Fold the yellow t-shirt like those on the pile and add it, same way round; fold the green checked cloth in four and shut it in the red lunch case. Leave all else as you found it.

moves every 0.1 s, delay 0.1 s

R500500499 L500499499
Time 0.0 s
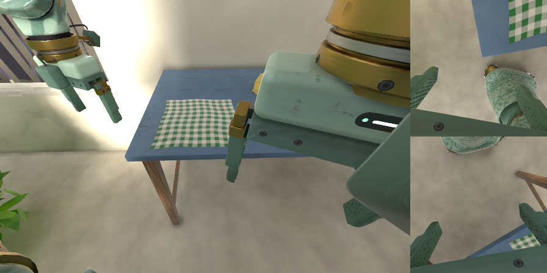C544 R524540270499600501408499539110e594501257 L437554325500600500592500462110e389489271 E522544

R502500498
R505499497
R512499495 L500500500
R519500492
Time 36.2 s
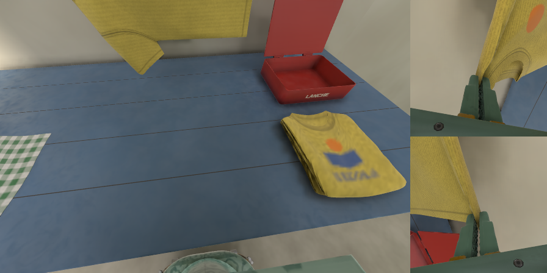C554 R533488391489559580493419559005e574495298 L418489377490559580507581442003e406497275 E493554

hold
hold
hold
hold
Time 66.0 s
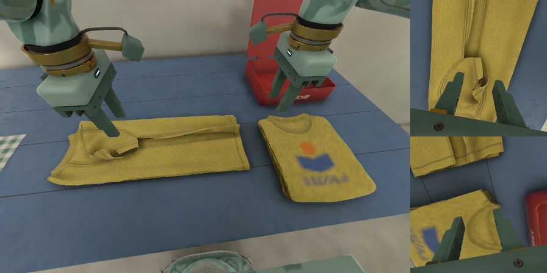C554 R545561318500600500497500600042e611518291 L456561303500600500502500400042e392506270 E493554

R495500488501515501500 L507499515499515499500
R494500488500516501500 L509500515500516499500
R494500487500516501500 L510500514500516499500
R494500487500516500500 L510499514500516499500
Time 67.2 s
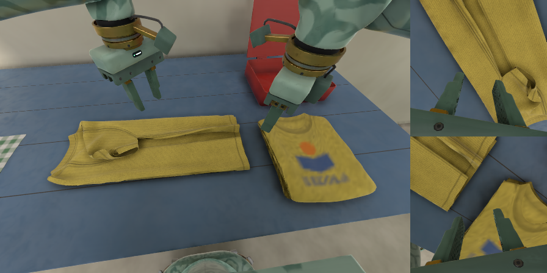C554 R537562304498600504563498577042e608523294 L470562320502600496437498423042e408515285 E493554

R494502491500516501500 L516500509500516499500
R494502491500516500500 L516501509500516499500
R494502491500516500500 L516501509500517500500
R493502491501516501500 L517500509500516500500
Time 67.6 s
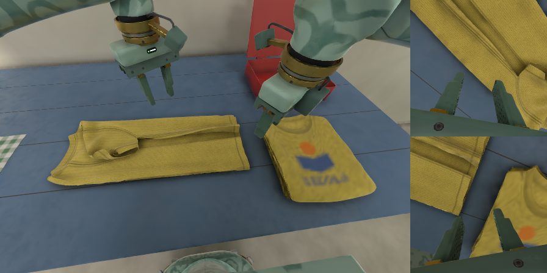C554 R535563301498600505578498562042e606524296 L475562324502600495422499438042e414518288 E493554

R494502491501516501500 L518501508500516499500
R494502492500516501500 L518501507500516499500
R494502492500517501500 L518501507500516499500
R494503492501516501500 L519501507500516499500
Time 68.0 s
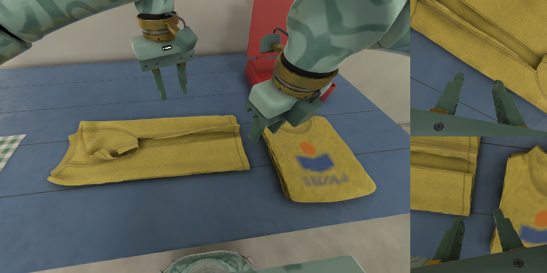C554 R531564297498600506592499539042e602526299 L484563328502600493408499461042e425521293 E493554

R494503493501516501500 L520501506500516499500
R494503493500516501500 L520501506500516499500
R494504492500514500500 L522502505500514499500
R494507492500508500500 L530507503500508500500
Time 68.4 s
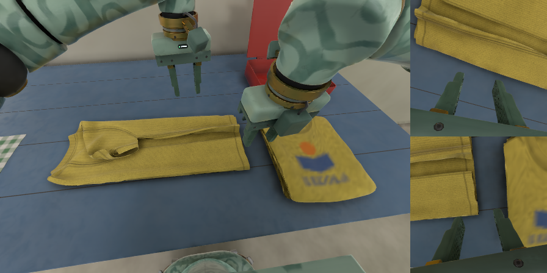C554 R529566295499600507599500516042e598528301 L492563331501600492401500484042e435524295 E493554

R493510493 L538513500
R494515494 L544520498
R493519495 L545525497
R494522495 L537527496501500499500
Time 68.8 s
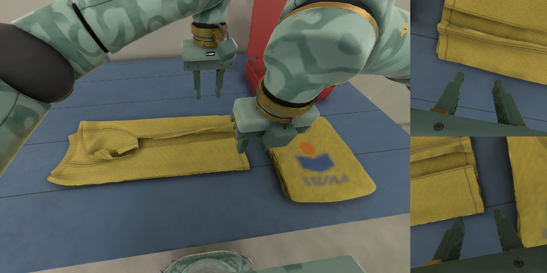C554 R526570292499600508599500512042e596531303 L506569331500600491401499488042e447527296 E493554

R495524496 L527527497
R495523498 L516524498
R497519499 L509520499
R498511499 L504511499
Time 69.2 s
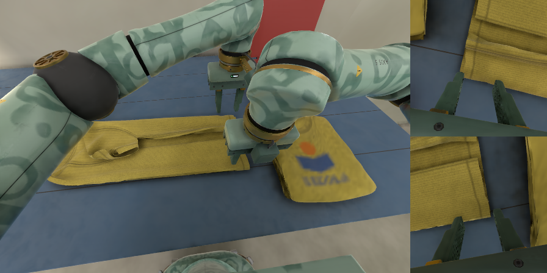C554 R524581291499600507599500512042e593538304 L519581330501600492401500489042e459535295 E493554

hold
R500499499
hold
R500500500 L499500500
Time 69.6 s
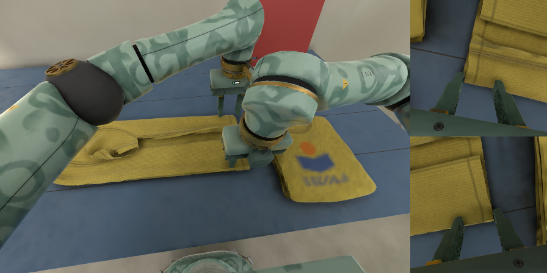C554 R524583291499600507599500512042e594539304 L519583330501600492401500488042e459536295 E493554

R496502500 L496504500
R493504500501501500500 L493507500
R494503500 L494505500
hold
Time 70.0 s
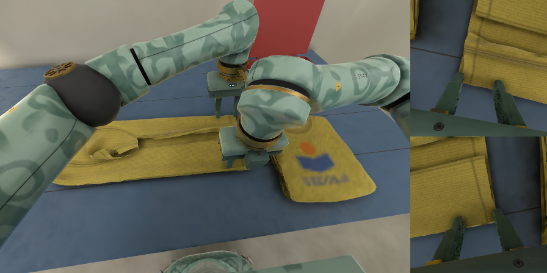C554 R522585291499600508599500511042e592540305 L517585330501600492401500488042e456537295 E493554

hold
hold
hold
R500501499 L500501499
R500502499 L500502499
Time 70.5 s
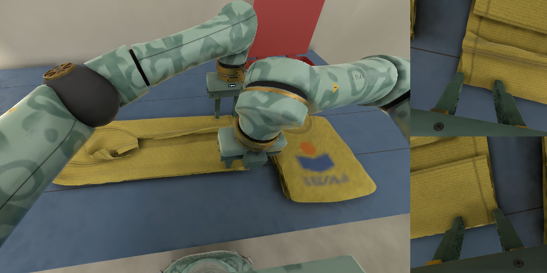C554 R522585291499600508599500511042e591540305 L517585330501600492401500488042e456537295 E493554

R500502500 L500503499
R500502500 L500503500
R500502500 L500502499
R500502499500500500490 L500502499500500500490
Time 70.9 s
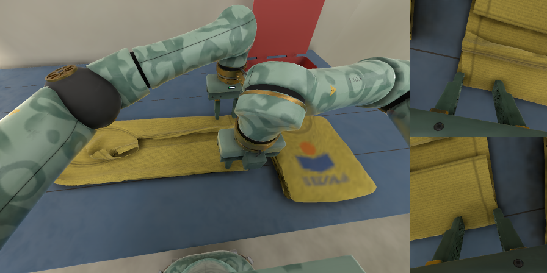C554 R522586291499600508599500511042e591540305 L517587330501600492401500488042e456538295 E493554

R500502499 L499502499
R500502499 L500503499
R500502500 L500503499
R500502500 L500502499
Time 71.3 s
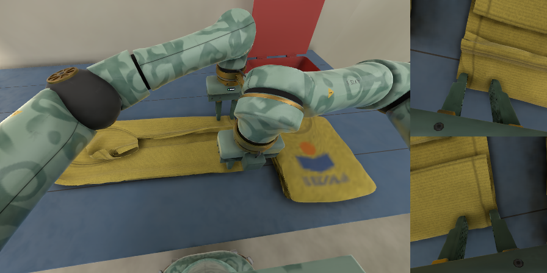C554 R522587291499600508599500511032e592541305 L517588330501600492401500488032e456539295 E493554

L500502499
R500501500500500501497
R500502500500500501509
L500503500
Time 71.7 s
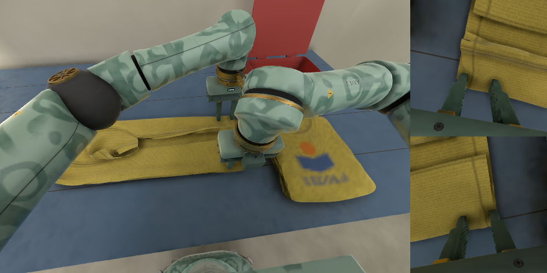C554 R522587291498600508599501511031e592541305 L517588330501600492401500488032e456539295 E493554

hold
R500502499500500500490 L500502499500499500490
hold
L500502500500500500497
hold
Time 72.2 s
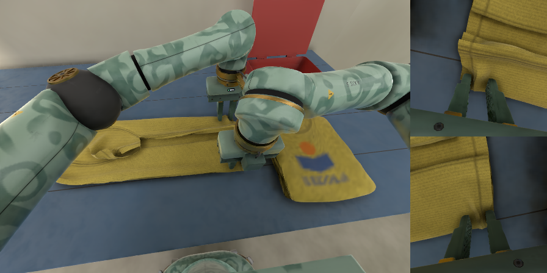C554 R522587291499600509599500511022e592541305 L517588330501600492401500488021e456539295 E493554

R500501500500499500490 L501502500500500500490
hold
R500502500500500500497
hold
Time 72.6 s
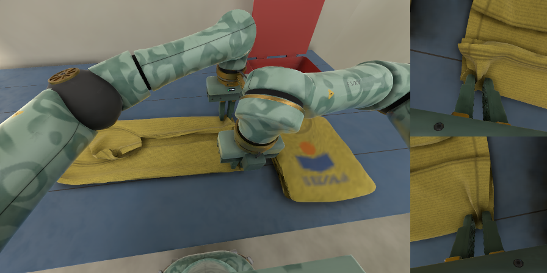C554 R522587291499600509599500512010e592541305 L517588330501600492401500488012e456539295 E493554

R500502500500500500495 L500502499500500500494
R500502500500500500495 L500502499500500500494
L500502500
hold
